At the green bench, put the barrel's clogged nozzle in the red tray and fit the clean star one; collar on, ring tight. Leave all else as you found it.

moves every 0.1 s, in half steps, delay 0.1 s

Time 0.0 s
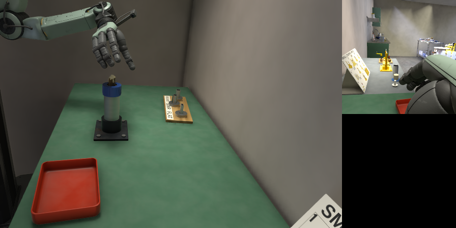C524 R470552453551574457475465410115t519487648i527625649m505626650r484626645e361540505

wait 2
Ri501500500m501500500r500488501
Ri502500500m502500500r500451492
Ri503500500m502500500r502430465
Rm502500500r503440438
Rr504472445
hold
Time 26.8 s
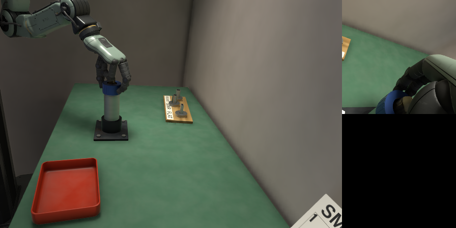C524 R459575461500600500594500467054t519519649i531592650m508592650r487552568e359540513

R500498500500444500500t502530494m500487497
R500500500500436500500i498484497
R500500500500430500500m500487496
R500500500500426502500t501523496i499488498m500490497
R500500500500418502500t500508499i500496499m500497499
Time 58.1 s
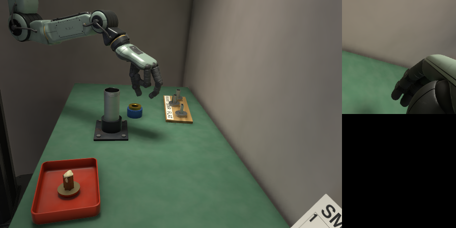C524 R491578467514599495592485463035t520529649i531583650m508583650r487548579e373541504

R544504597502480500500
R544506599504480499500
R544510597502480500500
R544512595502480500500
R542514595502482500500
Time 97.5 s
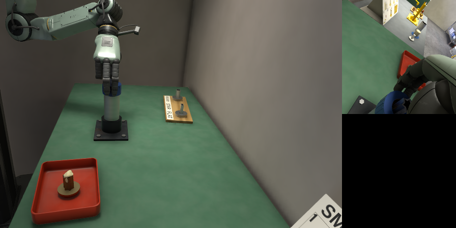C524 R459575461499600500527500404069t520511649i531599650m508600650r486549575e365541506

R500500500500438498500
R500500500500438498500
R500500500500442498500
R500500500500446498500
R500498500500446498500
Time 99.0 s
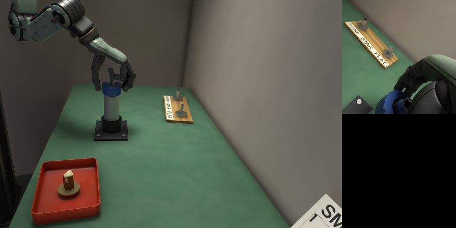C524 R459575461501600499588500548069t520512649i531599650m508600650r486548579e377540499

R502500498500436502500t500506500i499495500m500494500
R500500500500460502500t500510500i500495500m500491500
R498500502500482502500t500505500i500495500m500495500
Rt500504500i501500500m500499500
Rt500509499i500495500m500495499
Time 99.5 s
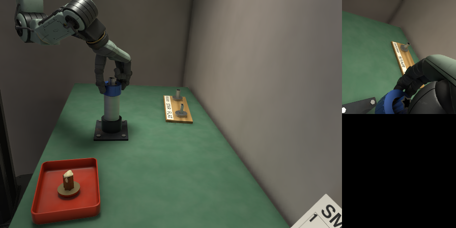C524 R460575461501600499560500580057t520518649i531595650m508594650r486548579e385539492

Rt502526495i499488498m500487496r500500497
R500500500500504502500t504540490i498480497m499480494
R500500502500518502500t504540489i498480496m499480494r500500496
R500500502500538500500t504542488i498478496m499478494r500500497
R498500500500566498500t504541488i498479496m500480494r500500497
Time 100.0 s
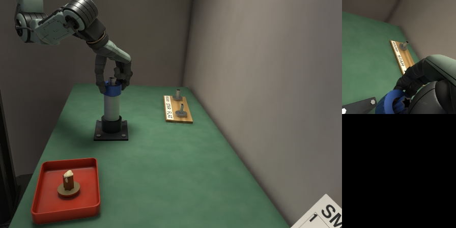C524 R459575461499600500568501573053t519520649i531593650m507592649r486548575e382540494

R500500500500584498500t504538490i498481497m500481495r500501497
R500500502500584498500t503534492i498483498m500483496r500501497
R500500500500578498500t503529494i498486498m500485497r500501497
R500500500500572498500t503525495i498488498m500487497r500501497
R500500500498566498500t503519497i498490499m500490498r500501497
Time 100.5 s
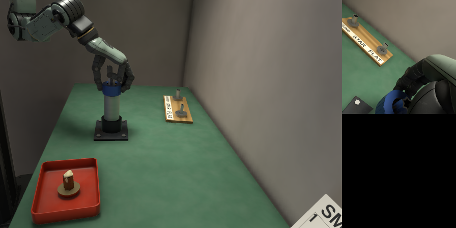C524 R459575461500600500600500509053t519520649i531593650m508592650r486550571e366541509

R500500500498560500500t502517498i499492499m500491498
R500500500500556500500r500501498
R500500500500554498500t502521496i499490498m500489497r500501499
R500500500498554498500t503525495i498488498m500488497
R502500500498556500500t503526495m500487497
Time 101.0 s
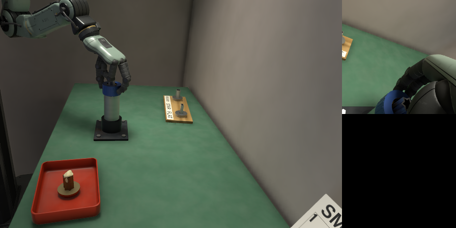C524 R459575461500600500589500454054t519519649i531593650m508592650r486551568e358540513

R502500500500556500500t503529494i498486498m500486496
R502500500500554498500t503531493i498485498m500485496
R502500500500556500500
R502500500500560500500t503530493
R502500500500562500500t503527495i499487498m500487497
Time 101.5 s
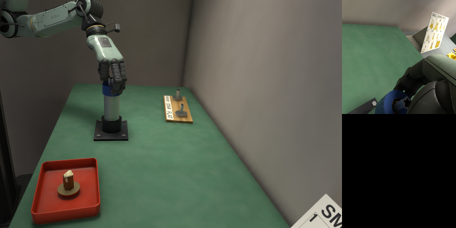C524 R459575461500600500552500415053t519519649i531592650m508592650r486551567e361540508

R502500500500568500500t501512498i499494499m500494498
R502502498500576502500t501500500i500501500m500501500
R502502498500576502500t500499500
R502500500500560502500i500502500m500501500
R500500500500538502500t501501500m500501500
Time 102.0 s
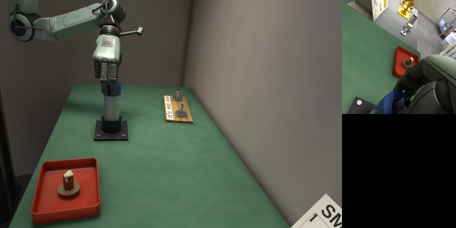C524 R459576461501600499488499401058t518516649i531593650m508593650r486551567e377541504

R500500500502504502500t501500500i500503500m500502500
R500500500502472502500t502496500i500505500m500506500r500499502
R498500500500444502500t502494500i500505500m500506500r500498506
R498500500500424500500t501495500r500499506
R498500500500422500500t500499500r500499507
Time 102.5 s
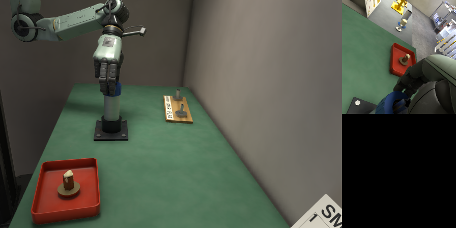C524 R460576461499600500508500400068t520512649i531599650m508599650r486550571e369541505

R498500500500432498500t499501500r500499506
R500500500500438498500r500499505
R500500500500438500500
R500500500502440500500
R500500500502444498500r500500501
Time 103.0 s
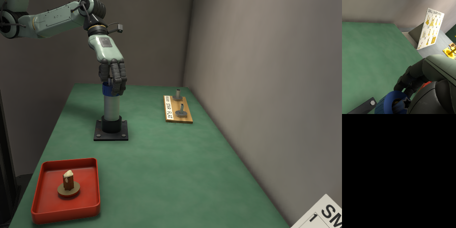C524 R459575461499600499562500422068t519512649i531599650m508600650r486549579e359540509

R500500500500446498500
R500500500500446498500
R500500500500446500500
R500500500500446500500
R500500500500444500500
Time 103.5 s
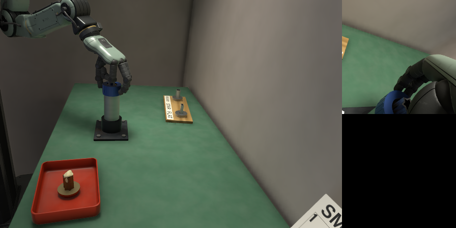C524 R459576461500600499593500464068t519512649i531599650m508600650r486549580e359540513

R500500498500442500500
R500500498500436502500
R500500500500430502500
R500500500502426502500
R500500500502418502500
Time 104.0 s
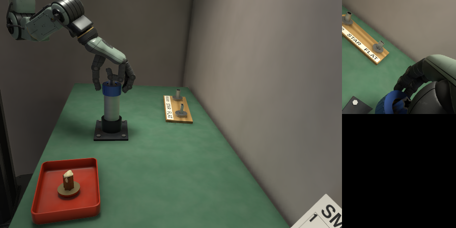C524 R459576461500600499595500530068t519512649i531599650m508600650r486549580e373541503

R500500498500414502500t500502500i500498500m500498500
R502500498500432502500t500505500i500495500m500495500
R502500500500458502500t500508500i500492500m500495500
R498500502500494502500t500505500i500495500m500495500
R498500502500528502500t500504500i500499500m500495500
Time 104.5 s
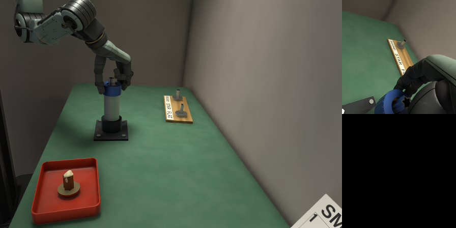C524 R460576461501600499563500578058t520518649i531595650m508595650r486549580e384539493

R498500500500558500500t500499500i500501500m500495500
R498500500500582500500t502514498i499492499m500494498r500500498
R498500502500586500500t503530494i498483497m500487496r500500496
R498500502500578498500t505542489i498478496m499481494
R498500502500574498500r500500496
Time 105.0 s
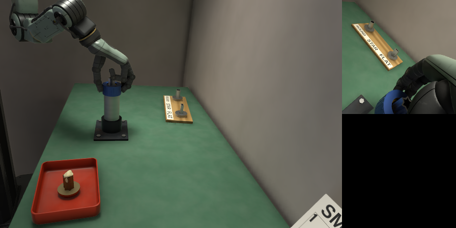C524 R459576461499600500597501526054t518519648i531592650m508592650r486549577e370541506

R500500500500570498500t506542488i498478495m499480494r500500497
R500500502498562498500t506539489i498479496m500481495r500500497
R500500502498558500500t506536491i498480496m500483495r500501497
R500500500500556500500t505530493i498483497m500486496r500501497
R500500502500556498500t505525495i498486498m500488497r500501497
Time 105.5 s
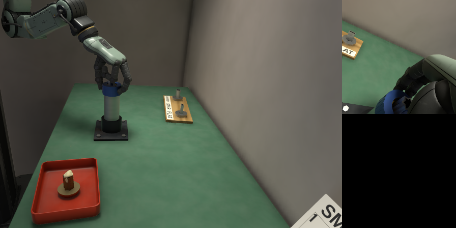C524 R459576461499600500594501466053t518520649i531592650m508592650r486549572e359540513

R500500502498556498500t504522496i498488498m500490497r500501497
R502500502498556498500t504519497i499489499m500491498r500501497
R502500502500556500500r500501498
R502500502500558500500t504522496i499488498r500501499
R502500500498560500500t504527495i498485498m500488497
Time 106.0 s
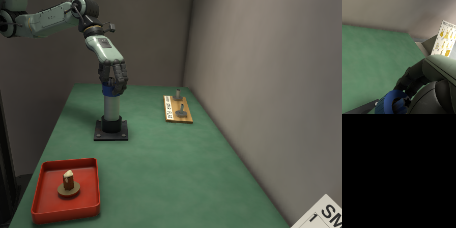C524 R459576461500600500564500423054t519519649i531593650m508592650r486551568e359540509

R502500502498562500500t504529494i498484497m500487496
R502500500500566500500t502515498i499492499m500493499
R502500500500574500500t500499500i501500500m500501500
R502500500500580500500i500501500
R504500499498566500500i500501500m500501500
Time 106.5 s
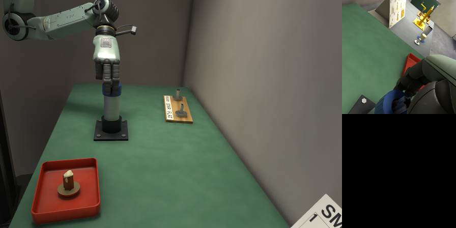C524 R459576461500600500512500401055t519518649i531593650m508592650r486551568e369541505

R502500500498544502500t501500500i500501500m500501500
R502498500500510502500t501500500i500502500m500502500
R502500500500478500500t502496500i500505500m500505500r500499501
R500500500500450500500t502494500i500506500m500508500r500498505
R498500500500428500500t502495500i500504500m500505500r500497508
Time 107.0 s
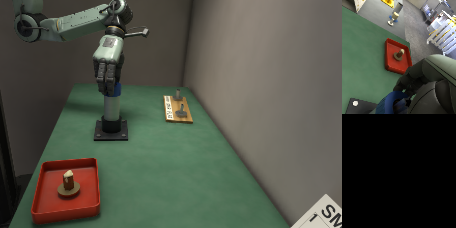C524 R460576461500600500492500400063t518515649i531597650m508597650r486551568e374541505

R498498500500422500500t501498500r500498508
R498498500500430498500t500501500r500499506
R500498500500438498500t500501500r500500504
R500500498500440498500
R500500498500442498500
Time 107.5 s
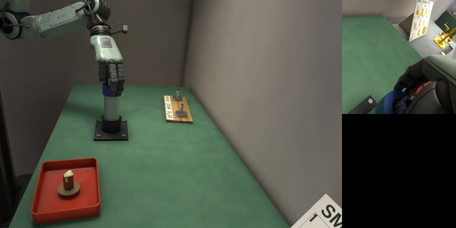C524 R459576461499600500556501417069t520512648i531600650m508600650r486548578e359540509

R500500500500444498500r500500501
R500498500500444498500
R500500500500446498500
R500500500500446500500
R500500498500446500500
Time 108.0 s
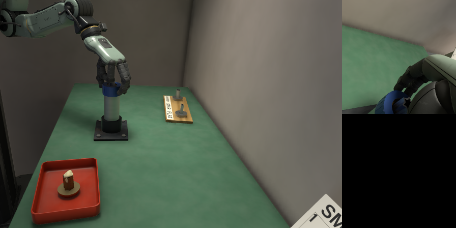C524 R459576461500600499591500457069t520512648i531600650m508600650r486548580e359540513

R500500498500444500500
R500500500500442500500
R500500500500438500500
R500500500500432502500
R500500500500428502500
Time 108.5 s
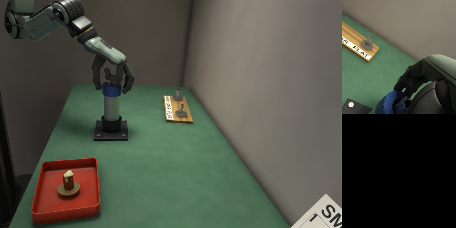C524 R459576461501600499599500514069t520512648i531600650m508600650r486548580e369541507

R502500498500420502500
R500500498500412502500t500502500i500499500m501499500
R500500500500426502500t500505500i500496500m501496500
R500500500502450502500t500508500i500492500m500492500
R500500500502474502500t500510500i500490500m500490500
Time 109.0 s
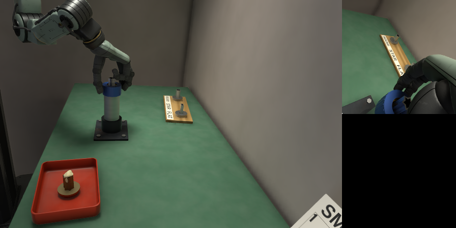C524 R460576461501600499566500575063t520515649i531597650m509598650r486548580e384539493

R500500502500492502500t500501500i499499500m500497500
Rt500513498i499494499m500495498r500500498
R498500500t502530494i498486498m499489497r500500496
Rt503541489i498480496m499483495
Rr500500496
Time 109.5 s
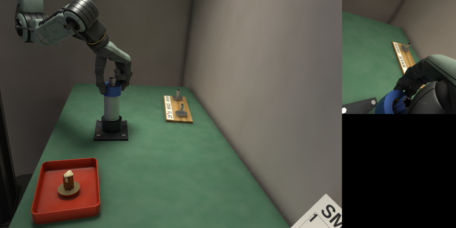C524 R459576461500600500560500580054t519520648i531593650m508593649r486548578e385539492

R500498502500506500500t504542488i498477495m500479494r500500497
R500500502500520500500t504541488r500500497
R500500500500536500500r500501497
R500500500500552500500r500501497
R500500500500560500500
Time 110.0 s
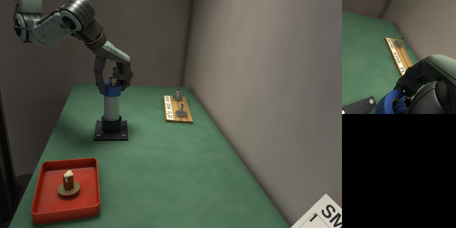C524 R459576461500600500571500570052t519521649i531592650m508592649r486549572e382540495

R500500500500564498500r500501497
R500500500500564498500
R500500502500564500500
R500500502500564500500r500502499
R500500500498562498500
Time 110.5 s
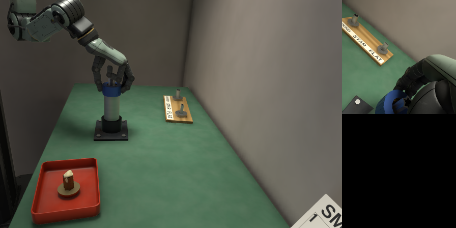C524 R459576461499600500599501516052t519521649i531592650m508592649r486550569e369541507

R500500500498562498500
R500500500500558498500
R502500500500556498500
R502500500500554500500
R502500500500552500500
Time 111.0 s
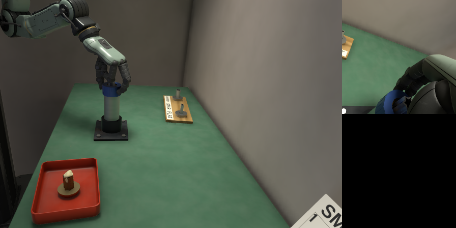C524 R459576461500600500591500459052t519520649i531592650m508592649r486552568e359540513

R502500500500554498500
R502500500500556498500
R502500500500556500500t505543487m500481494
R502500500500560500500
R502500500500564500500
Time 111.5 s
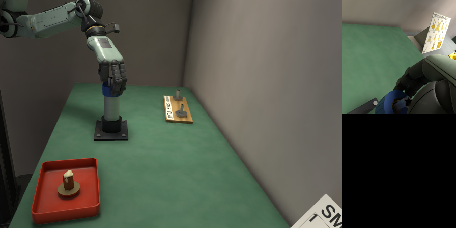C524 R459576461500600500559500419052t519520649i531592650m508592649r486552568e358540509

R502500498500564500500
R502500498498556502500
R502500498498540502500
R502500498500528500500
R500500498500522500500
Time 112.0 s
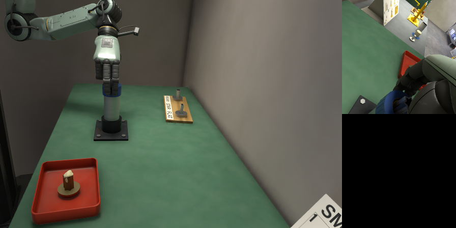C524 R459576461500600499508499400052t518520649i531592650m508592649r486552568e371541505

R500500498500522502500t507542488
R500500498500522502500
R502500498500520502500
R500500498500516500500
R500500500500492500500
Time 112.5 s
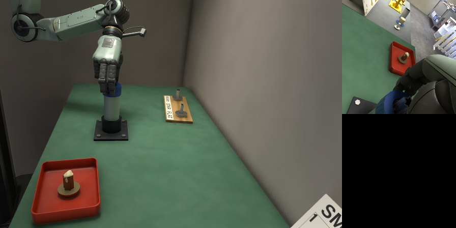C524 R459576461500600500488500401052t518520649i531592650m508592649r486552568e376541504

hold
R500500498500496500500
hold
hold
R502500498500512502500
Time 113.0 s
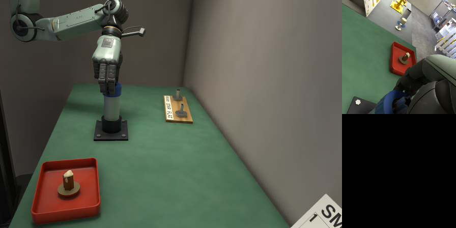C524 R459576461501600500492500400052t520520649i531592650m508592649r486552568e374541505

R502500498500524502500
R502500498498528502500
R502500498500524502500
R502500498500514502500t509541488i497480496m499481495
R500500498500506502500
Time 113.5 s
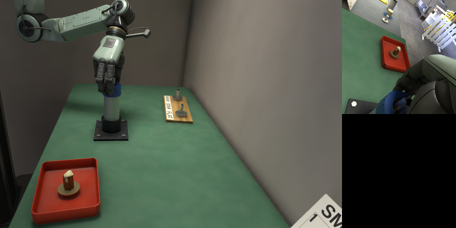C524 R460576461500600500474500403052t516520648i531591650m509592649r486552568e381540504

hold
Rt511540489m499481495
Rt509531493i498485497m499486496
Rt503511499i499495499m500495499
Rt499500500i500501500m501500500
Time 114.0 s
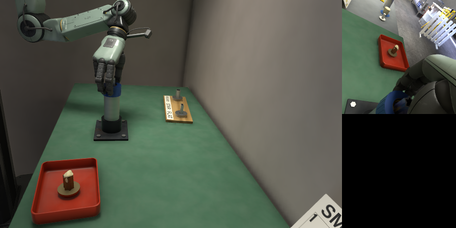C524 R460576461500600500473500404053t516520648i531592650m508592650r486552568e381540504

Rt500499500m500501500
R500500500500500500500i500501500m500501500
R500500500500486500500t501501500i500501500m500501500
R498500500500468502500t501499500i500503500m500503500
R498500500500446500500t502494500i500506500m500507500r500499503
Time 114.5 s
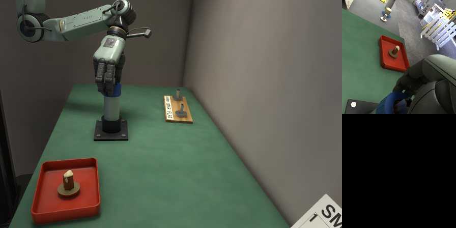C524 R460576461500600500481500402058t516517649i531593650m508594650r486552568e378541504

R498502500500426500500t502492500i500508500m500508500r500499506
R498500500500422500500t502494500i499505500m500505500r500499506
R498498500500430498500t502499500i499501500m500501500r500499506
R500500500502436498500t501502500m500498500r500498505
R500500500502438498500t501503500i500498500r500498505
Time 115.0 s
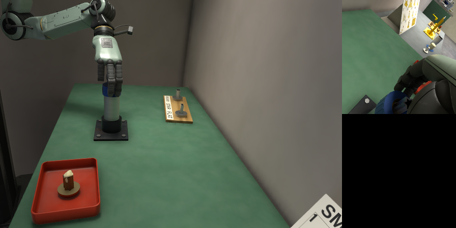C524 R459576461499600500544500410072t519510649i531600650m508601650r486550576e361540508

R500500500500448498500t500506500i500495500m500495500
R500500500500462498500t500508500i500492500m500493500
R500500500500480498500t500510500i500490500m500490500
R500498500500494500500t500510500i500495500m500490500
Rt500498500i500501500m500495500
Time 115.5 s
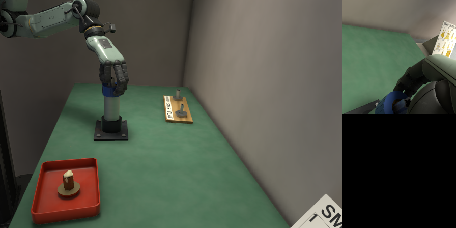C524 R460576461500600500573500431056t520517649i531592650m508593650r486548579e358540511

Rt500513498i499493499m500494498r500500499
Rt502530494i499485498m500487496r500500496
R498500500500510500500t503543488i498479495m499481493
R500500500500522500500r500500496
R500500500500534500500t504543488i498477495m499478493r500500497
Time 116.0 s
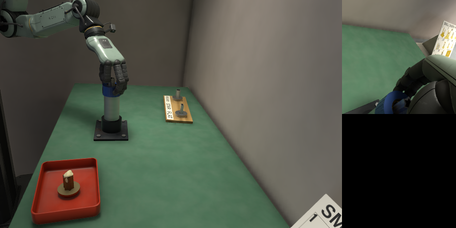C524 R460576461500600500571500429053t519519649i531591650m508591650r486549576e358540511

R500500498500542500500t507543488r500500497
R497500497500544500500r500501497
R495500497500542500500t512542488i497480495r500501497
R496500499500534502500t514540490i496482496m498479494r500501497
R498500500500494500500t516538490r500501497
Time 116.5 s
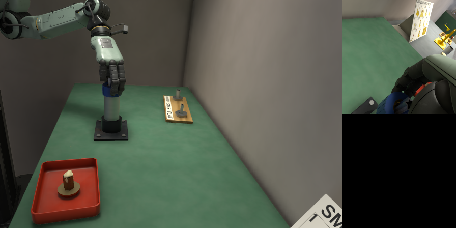C524 R460576461501600500540500408052t511519648i533589650m509592650r486549571e363540507

Rt517538490
Rt516539490m499480494r500501498
Rr500502498
hold
Rt511530494i498486497m499484496
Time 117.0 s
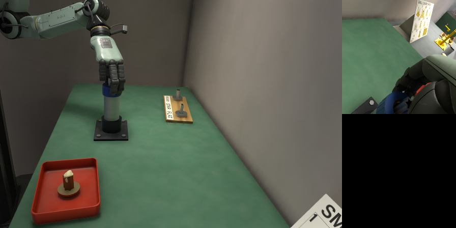C524 R460576461501600500546500411052t515519648i532590650m509592650r486552567e361540508

Rt504510499i499495499m500495499r500499501
Rt500499500i500501500m499500500
R500500500m500501500
R500498500500502500500t501500500i500501500
R500492500500498500500t501500500m500501500
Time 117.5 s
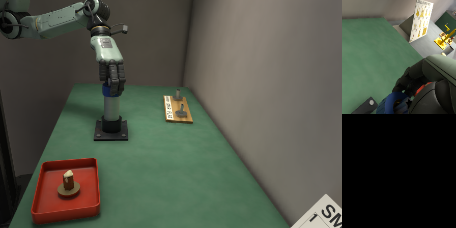C524 R460576461501600500546500411056t514517648i532591650m508593650r486551568e361540508

R500484500500494498500t501498500i500503500m500502500
R500470500498488498500t502494500i499507500m500506500r500499503
R500458500498482498500t504492500i499509500m500508500r500499506
R500450500498476498500t504492500i499510500m500510500r500499506
R498448500497472497500t503493500i499509500m500510499r500499507
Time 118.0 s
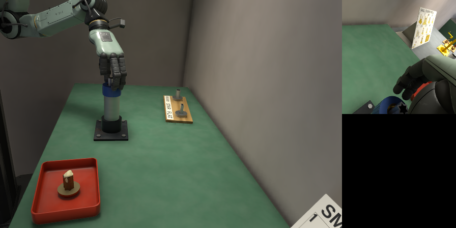C524 R460569461502600499556498417071t517510648i531600650m509601650r486550572e361540508

R498448500497470497500m500506499r500499506
R498450500495470497500t501498500m500502500
R500452500495468497500m499499500
R500454500497468497500
R498456498497470497500m500499500
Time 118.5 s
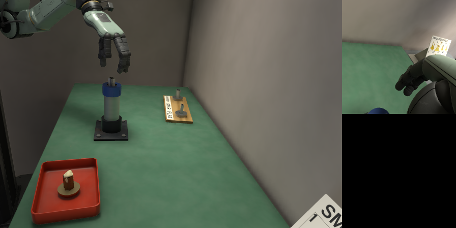C524 R460556461505600496576494435083t519505648i530607650m508608650r486549579e361540510

R498460498497472497500
R498470498498480498500
R498480500500488498500
R498490500500494500500
R500498500500498500500
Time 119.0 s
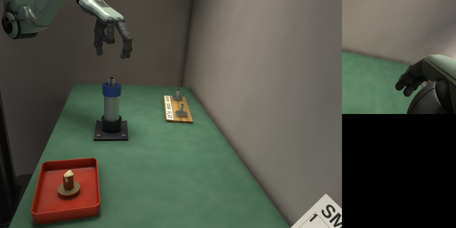C524 R459546461509599495588490454083t519505648i530607650m508607650r486549579e364540509

hold
hold
hold
hold
hold
